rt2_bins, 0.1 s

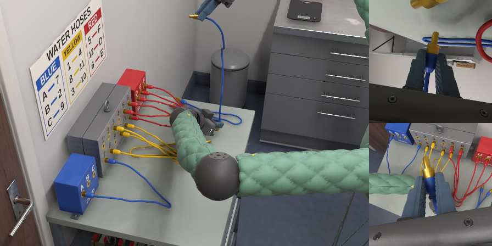R 734 -95 512, 59 30 -74, 45 -89 0, 14. L 668 -153 52, -51 -68 -53, 77 -64 9, 14. Base. Camera 501 1300 1238, 15 -76 -63, -98 -20 1

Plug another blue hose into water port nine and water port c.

0 128 128 128 128 128 128 255 128 129 144 134 123 125 254 128 128 128
